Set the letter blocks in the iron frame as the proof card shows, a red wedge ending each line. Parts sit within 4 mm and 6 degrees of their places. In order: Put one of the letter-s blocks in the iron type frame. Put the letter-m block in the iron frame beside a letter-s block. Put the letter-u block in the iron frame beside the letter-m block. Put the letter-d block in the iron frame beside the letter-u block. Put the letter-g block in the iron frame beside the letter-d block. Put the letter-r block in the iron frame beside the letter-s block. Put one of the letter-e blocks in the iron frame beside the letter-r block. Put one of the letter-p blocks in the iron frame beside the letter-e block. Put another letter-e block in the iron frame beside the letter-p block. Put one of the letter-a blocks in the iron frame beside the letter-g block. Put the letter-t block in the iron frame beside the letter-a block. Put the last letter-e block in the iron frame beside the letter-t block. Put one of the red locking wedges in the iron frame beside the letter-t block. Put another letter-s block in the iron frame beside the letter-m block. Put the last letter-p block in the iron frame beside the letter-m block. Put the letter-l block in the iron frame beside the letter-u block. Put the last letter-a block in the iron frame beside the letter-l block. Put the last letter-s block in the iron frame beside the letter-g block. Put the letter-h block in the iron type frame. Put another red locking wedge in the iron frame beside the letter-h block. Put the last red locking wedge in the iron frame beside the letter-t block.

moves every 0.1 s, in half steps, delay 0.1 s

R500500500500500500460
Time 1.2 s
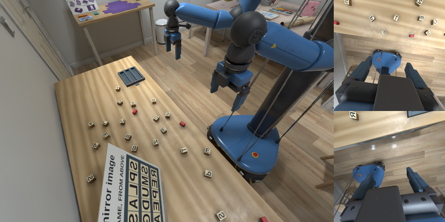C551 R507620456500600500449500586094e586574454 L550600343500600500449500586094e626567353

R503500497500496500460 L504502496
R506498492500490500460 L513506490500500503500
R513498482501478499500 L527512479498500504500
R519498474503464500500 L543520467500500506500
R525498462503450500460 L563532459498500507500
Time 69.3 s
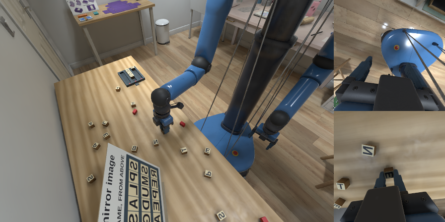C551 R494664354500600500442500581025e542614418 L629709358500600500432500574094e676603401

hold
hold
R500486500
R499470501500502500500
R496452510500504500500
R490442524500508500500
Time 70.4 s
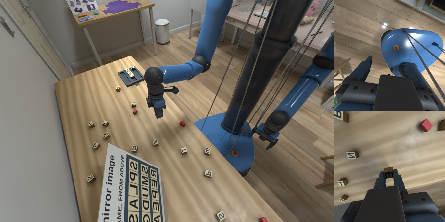C551 R484651376498600497466502594025e543616427 L629709358500600500432500574094e676603401

R451500611498540504500
R451502611497542503500
R451502613497542503500
R448500613497540503500
R449500612497540503500
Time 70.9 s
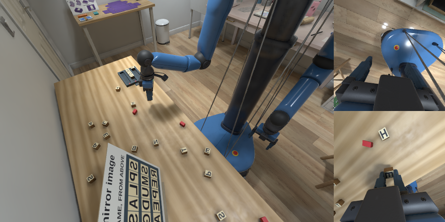C551 R471651407494600495504505600025e545617435 L629709358500600500432500574094e676603401

R451500613497542503500
R451500613497542503500
R449500612496540504500
R448500613494540503500
R448500613494542500500
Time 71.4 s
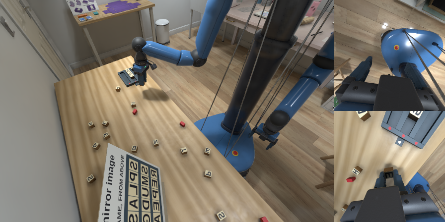C551 R457651438490599492542511590025e539616441 L629709358500600500432500574094e676603401

R448500613496542501500
R449500612494540503500
R449498612494540503500
R451498608494538500500
R455500598494536500500
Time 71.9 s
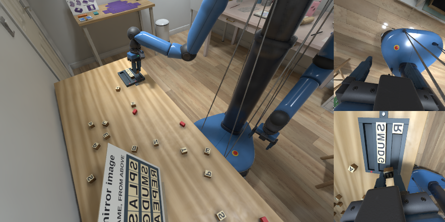C551 R444651469487599490573516567025e526611451 L629709358500600500432500574094e676603401

R464504578496528501500
R473510556497520503500
R484516532499512501500
R494516514500506500500
R497508503
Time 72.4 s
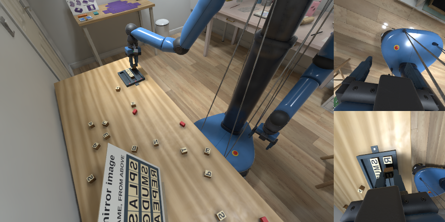C551 R438654482484598490583519553025e519607457 L629709358500600500432500574094e676603401

hold
hold
R500500500
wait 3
R499510499499500499500
R499518499499498496500
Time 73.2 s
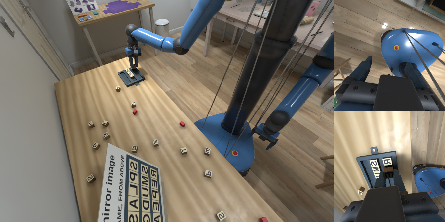C551 R437656482485598490583518552025e519607457 L629709358500600500432500574094e676603401

R499518499
R499514499
R501510501
R503506503
R501506501504502493500
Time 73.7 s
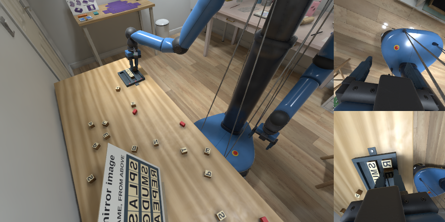C551 R437659482486598489583517553025e519607457 L629709358500600500432500574094e676603401

R500510500510500485500
R497512500513500479500
R496512501513500479500
R497508503509500486500
R498502504
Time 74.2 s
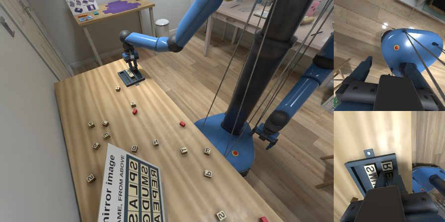C551 R436662482502600499584499554025e511602457 L629709358500600500432500574094e676603401

R500500503
hold
hold
R500500500500500500510
R500500500500500500508
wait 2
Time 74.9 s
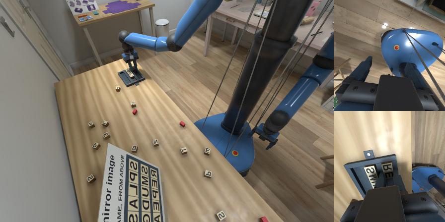C551 R436662483502600499584499554027e511602457 L629709358500600500432500574094e676603401

hold
hold
R500492500
R500480500
R502466496500498500500
